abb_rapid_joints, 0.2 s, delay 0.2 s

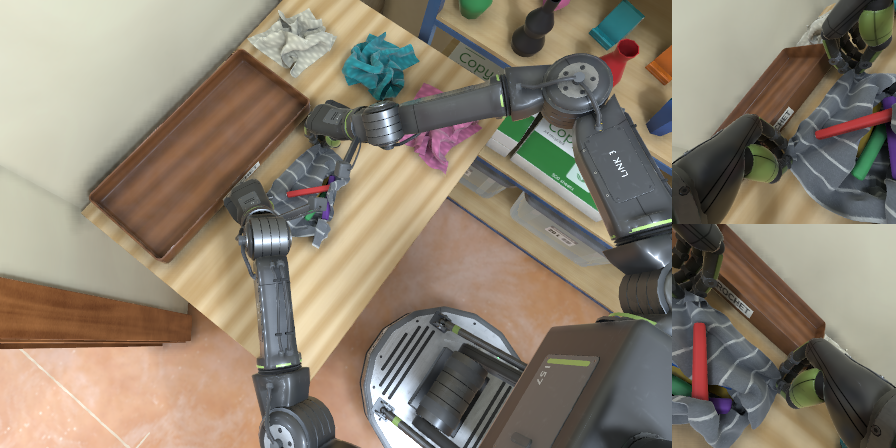R joints 92 40 -113 81 -123 39 -121, 637 -224 30, 8 1 -100, 99 9 8, 0, tips 15 44 122, 21 56 124, 4 54 123, -13 52 121, -27 54 109. L joints 67 5 -65 59 42 -60 25, 648 -31 37, 4 -1 -100, -91 42 -4, 0, tips 16 -44 122, 21 -57 125, 4 -54 124, -12 -52 122, -27 -54 109. Torso joints 385. Base. Camera 375 97 933, 14 -21 -97, -81 -59 1
T_ROB_R: MoveAbsJ [92.1,40.0,-113.3,81.5,-122.6,38.9,-121.2], vmax, fine, tool0;
T_ROB_R: g_MoveTo 0.0;
T_ROB_R: Set_thumb [15.3,43.6,121.5];
T_ROB_R: Set_index [20.9,55.8,124.5];
T_ROB_R: Set_middle [4.0,54.3,123.4];
T_ROB_R: Set_ring [-12.5,52.0,121.4];
T_ROB_R: Set_little [-27.2,53.7,109.2];
T_ROB_L: MoveAbsJ [67.3,5.5,-64.9,59.2,42.3,-60.1,25.3], vmax, fine, tool0;
T_ROB_L: g_MoveTo 0.0;
T_ROB_L: Set_thumb [15.9,-43.5,122.2];
T_ROB_L: Set_index [21.1,-56.8,125.2];
T_ROB_L: Set_middle [4.2,-54.3,124.0];
T_ROB_L: Set_ring [-12.5,-51.7,121.8];
T_ROB_L: Set_little [-27.4,-53.5,109.5];
Set_torso [384.6];
Set_base [0.0,0.0,0.0];

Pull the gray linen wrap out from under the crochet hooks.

T_ROB_R: Set_thumb [16.7,48.0,120.1];
T_ROB_R: Set_index [20.4,49.9,122.3];
T_ROB_R: Set_middle [4.0,54.9,123.5];
T_ROB_R: Set_ring [-12.5,52.8,121.4];
T_ROB_R: Set_little [-27.2,53.6,109.2];
T_ROB_L: Set_thumb [16.6,-51.3,119.3];
T_ROB_L: Set_index [20.2,-50.6,122.6];
T_ROB_L: Set_middle [4.3,-53.0,123.4];
T_ROB_L: Set_ring [-12.5,-52.5,121.8];
Set_base [0.0,-0.1,0.0];
